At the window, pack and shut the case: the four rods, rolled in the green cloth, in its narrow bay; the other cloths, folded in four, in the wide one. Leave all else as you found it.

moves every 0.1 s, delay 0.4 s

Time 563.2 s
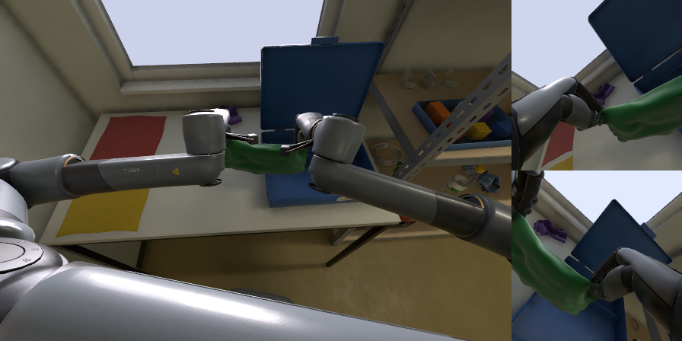C557 R533616345502598518493483598000t516539624i524553625m506550625r487548621e611583265 L481616351499598518507518402000t516462625i524446625m506448627r487452621e396579290 E510556

hold
hold
R503500502 L503499501
R506499504 L506499503
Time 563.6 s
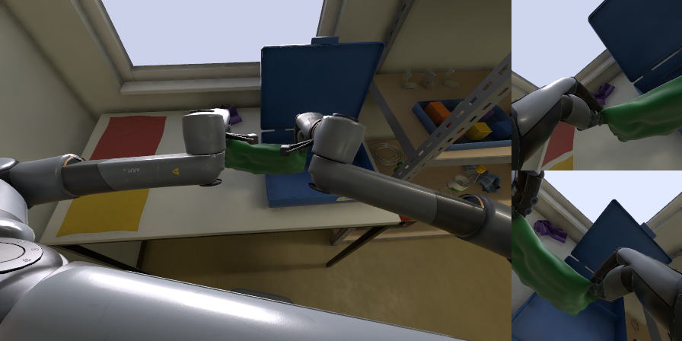C557 R533616345502598518493483598000t516539624i524553625m506550625r487548621e611583265 L481616351499598518507518402000t516462625i524446625m506448627r487452621e396579290 E510556

R511499507501499500500 L510499506501499500500
R514499510 L514499509
R517499513501498500500 L518499510501499500500
R519499515502498500500 L518499511501498500500
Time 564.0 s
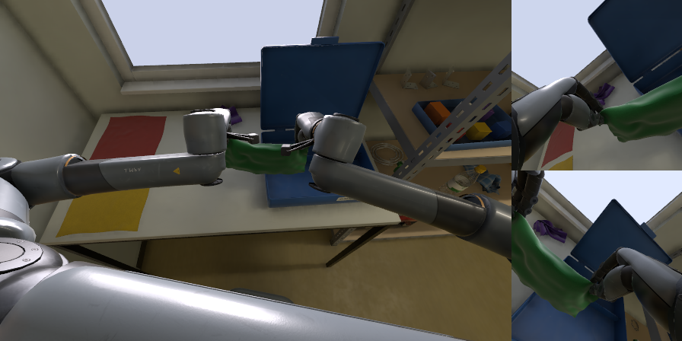C557 R533616346502598518493483598000t516539624i524553625m506550625r487548621e611583266 L482616352499598518507518402000t516462625i524446625m506448627r487452621e397579290 E510556

R520499515 L518498513502498500500
R518498515502499501500 L519499513502498500500
R518498515502498500500 L519499512502498500500
R519499515502498500500 L519499512502499500500
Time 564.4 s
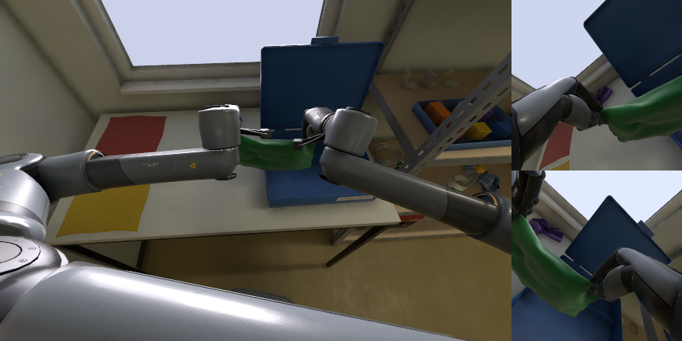C557 R540616351502598519491481598000t516539624i524553625m506550625r487548621e613581264 L488616356498598519508519402000t516462625i524446625m506448627r487452621e402582295 E510556

R519499516502498500500 L518499513502499500500
R519499516502499501500 L518499513502498500500e519499512
R518499515502499501500 L518499513502498500500
R518499515502498500500e504492499 L518499513502499500500
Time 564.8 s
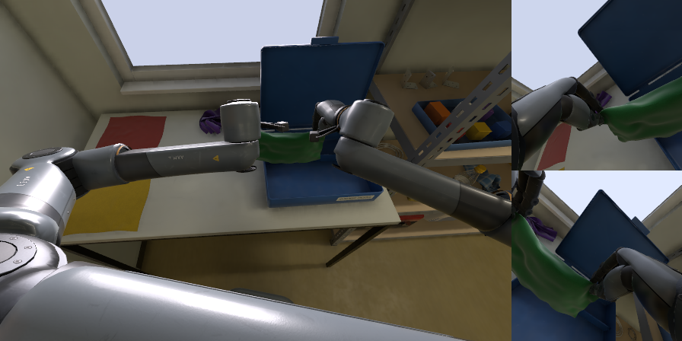C557 R548616358502598521489479597000t516539624i524553625m506550625r487548621e616579261 L496615361497598521511522403000t516462625i524446625m506448627r487452621e412585301 E510556

R518499516502498500500 L518499513502499500500
R518498517503499500500 L517499514503499500500
R518499516503499501500 L517499514503499500500
R517499516503498501500 L517500514503498500500
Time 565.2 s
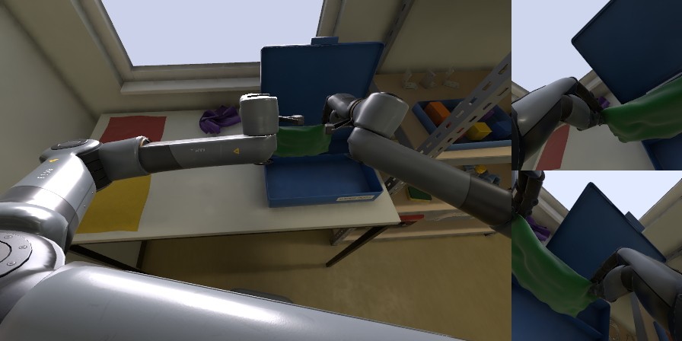C557 R556616365500597524487476596000t516539624i524553625m506550625r487548621e617577260 L504615367496597524514524404000t516462625i524445625m506448627r487452621e421585306 E510556

R517499516503498500500 L518500514503498500500
R518500516503499500500 L518500514503499500500
R517500516503499500500 L517500514503499500500
R516500517503498501500 L516500514503498500500
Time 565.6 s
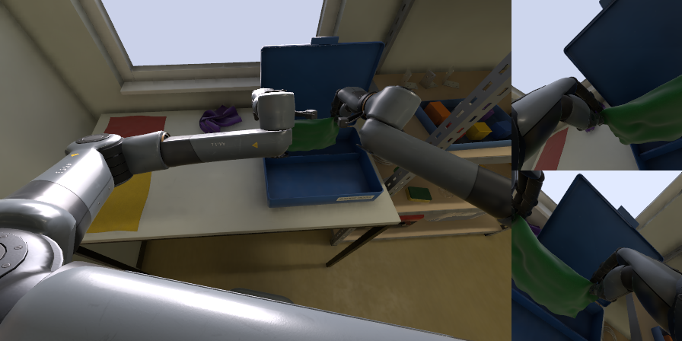C557 R562616371499596527485473595000t516539624i524553625m506550625r487548621e618574260 L511615373496596526515527405000t516462625i524445625m506448627r487452621e430585309 E510556

R516501517503498501500 L516501514503498500500e520494505
R516503517 L516502514503499500500
R514505517502499500500 L513506514
R511508515 L509511512501500500500
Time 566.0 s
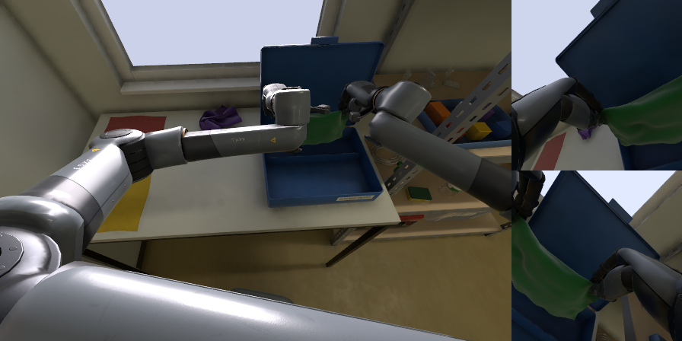C557 R570616379498595531483470594000t516539624i524553625m506550625r487548621e618574262 L518616380494595530517530406000t516462625i524446625m506448627r487452621e439585312 E510556

R507516510501500500500 L505516508501500500500
R503520505 L502519504
R501520501 L499520501
R500518500 L499517499
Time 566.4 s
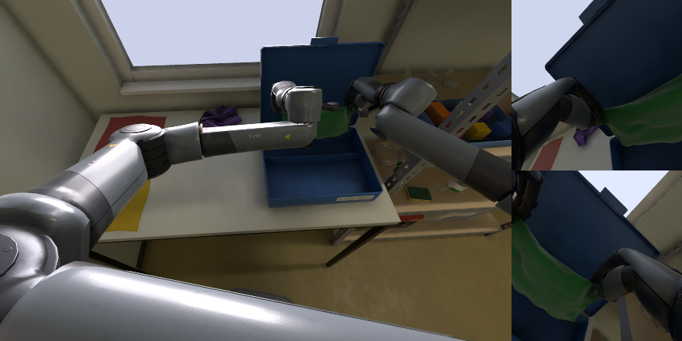C557 R576618387497594533481467592000t516539624i524553625m506550625r487548621e616573265 L525618386493594533519533408000t516462625i524446625m506448627r487452621e448583313 E510556

R500513499 L499512499
R501509499 L500508499
R500504500 L500504499
hold
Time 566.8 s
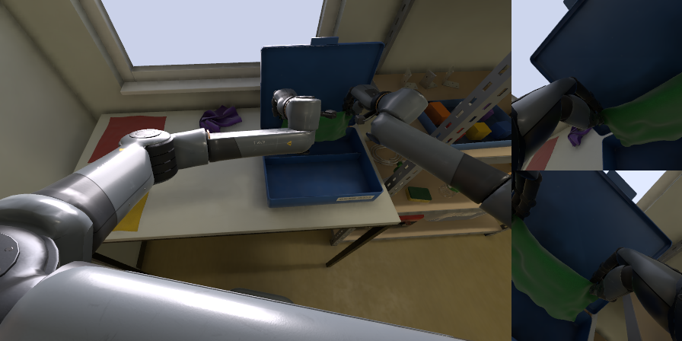C557 R579626389497594534481466592000t516539624i524553625m506550625r487548621e613577266 L526626389493594533519534408000t516462625i524446625m506448627r487452621e451585312 E510556

hold
hold
hold
R500499499
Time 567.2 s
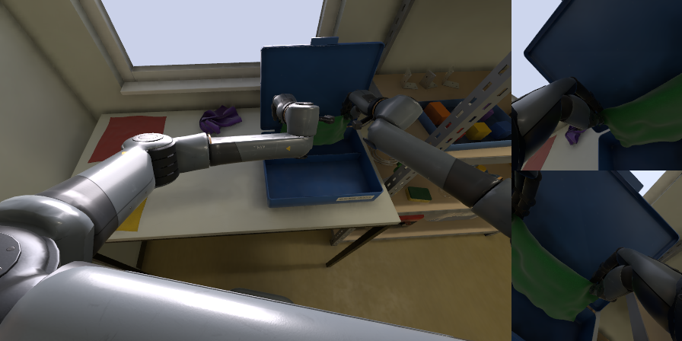C557 R579630390497594534481466592000t516539624i524553625m506550625r487548621e612580266 L527630388493594533519534408000t516462625i524446625m506448627r487452621e452587311 E510556

hold
hold
hold
hold
